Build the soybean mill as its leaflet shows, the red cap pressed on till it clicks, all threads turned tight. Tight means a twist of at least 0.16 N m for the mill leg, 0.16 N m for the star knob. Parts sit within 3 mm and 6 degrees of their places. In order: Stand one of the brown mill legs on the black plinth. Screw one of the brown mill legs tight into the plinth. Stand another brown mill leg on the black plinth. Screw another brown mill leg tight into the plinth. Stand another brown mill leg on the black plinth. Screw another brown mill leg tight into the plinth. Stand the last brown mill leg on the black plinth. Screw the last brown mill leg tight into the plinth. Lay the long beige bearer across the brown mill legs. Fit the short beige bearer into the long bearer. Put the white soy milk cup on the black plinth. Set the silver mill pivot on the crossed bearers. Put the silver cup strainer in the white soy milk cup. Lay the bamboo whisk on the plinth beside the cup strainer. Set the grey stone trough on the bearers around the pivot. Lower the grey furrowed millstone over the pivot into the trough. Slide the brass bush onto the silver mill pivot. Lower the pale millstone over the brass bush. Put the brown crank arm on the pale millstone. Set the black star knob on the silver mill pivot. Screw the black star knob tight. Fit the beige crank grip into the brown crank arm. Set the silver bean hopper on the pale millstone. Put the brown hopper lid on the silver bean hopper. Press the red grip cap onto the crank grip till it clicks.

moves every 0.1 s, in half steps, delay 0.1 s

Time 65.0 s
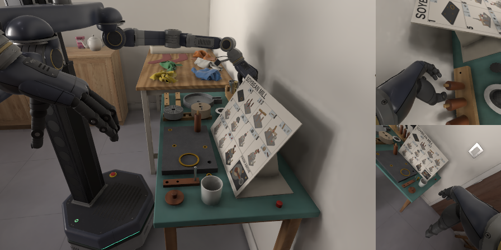C531 R452552328500600500594500534096t515488623i521606624m504606625r487607622l472604602e381550349 L573604506524595517443500582043t515482624i523424625m506424625r490460566l478461560e480552558

L499536503
L498536501
L498532501
L498524501
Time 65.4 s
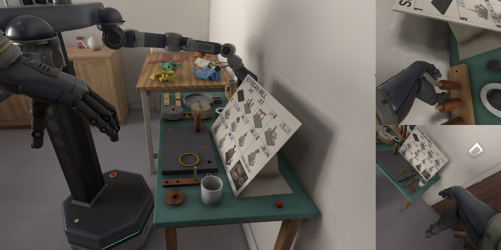C531 R452552328500600500594500534096t515488623i521606624m504606625r487607622l472604602e381550349 L573611506524596518443499582043t515482624i523424625m506424625r490460566l478461560e480556557

L498516501
L498508501
hold
hold
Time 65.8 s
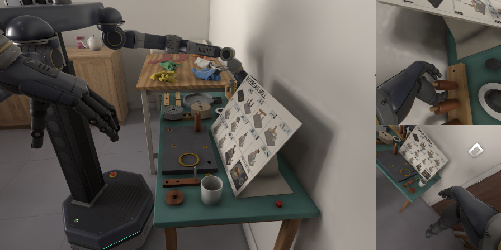C531 R452552328500600500594500534096t515488623i521606624m504606625r487607622l472604602e381550349 L573615506524596518443499582043t515482624i523424625m506424625r490460566l478461560e480558556

L496500502
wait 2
Lt500496500i500504500m500504500
Lt500488500i500512500m500512500
Lm500512500
Lt500498500i500502500m500502500
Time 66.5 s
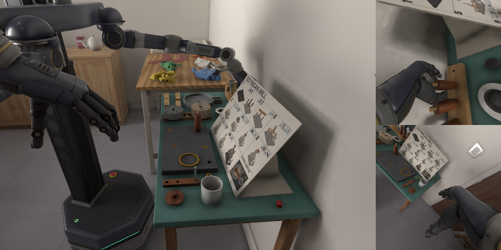C531 R452552328500600500594500534096t515488623i521606624m504606625r487607622l472604602e381550349 L573615506524596518443499582035t515478624i523428626m506428625r490460566l478461560e479558556

Lt500495499i500502499m500502499r500500499l501499499
Lt501488496i500504498m500504497r500500497l501500497
L499496503t501482495i499509498m500509497
L499478503t501484496i499509498r500500497l501500497
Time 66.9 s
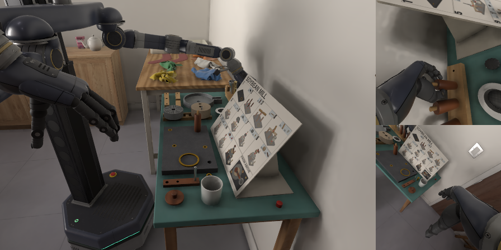C531 R452552328500600500594500534096t515488623i521606624m504606625r487607622l472604602e381550349 L573615506524596518443499582025t515473624i524433625m506433625r490460565l479461559e479558556

L498456501t501486496r500500497l501499497e503472503
L493430499e503460507
L488410497500504500500t501485496r500500497l500500498e499454512
L473400492500512500500r500499497l500500498e495454518
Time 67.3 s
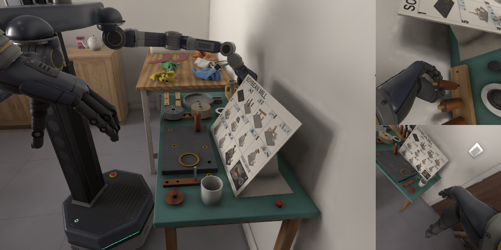C531 R452552328500600500594500534096t515488623i521606624m504606625r487607622l472604602e381550349 L572606506524596518443499582023t515472624i524434625m506434625r490460561l479460555e480553557

L453400483500518500500e491454524
L431420471500526500500
L410444463500536500500r500499498l500499498
L397474460500542500500
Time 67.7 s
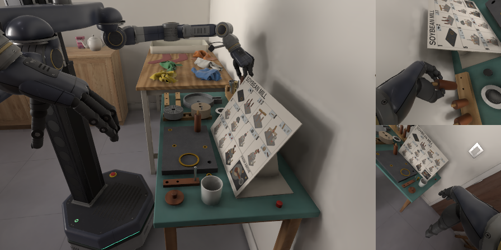C531 R452552328500600500594500534096t515488623i521606624m504606625r487607622l472604602e381550349 L563586502526595514455499589023t515472624i524434625m506434625r490459558l479460553e477544564

L392496458498542501500e479514531
L391510456498544501500r500499499l500499499e481516526
L390516454498544501500e483524521
L390518454498544501500e490524511
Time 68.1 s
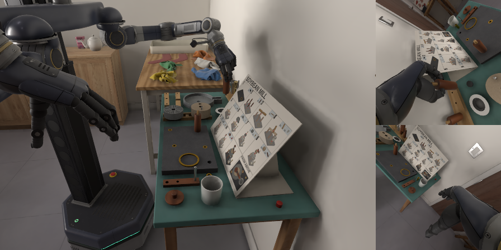C531 R452552328500600500594500534096t515488623i521606624m504606625r487607622l472604602e381550349 L540583492530595505485499599023t515472624i524434625m506434625r490458557l478459551e472545571

L391516456501544502500
L391518456501544502500
L393518455498544501500e500526496
L393518455498544501500e502522495
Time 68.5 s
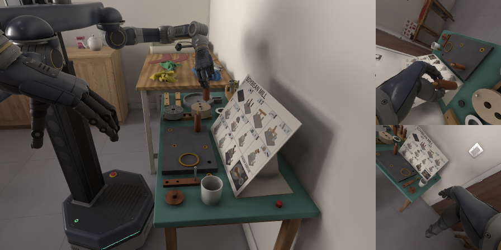C531 R452552328500600500594500534096t515488623i521606624m504606625r487607622l472604602e381550349 L519586483531595497514499599023t515472624i524434625m506434625r490458556l478459551e469551574

L394520457498542501500e507522486
L396530458498542501500e510524483
L402542460499540503500
L420550467501532502500
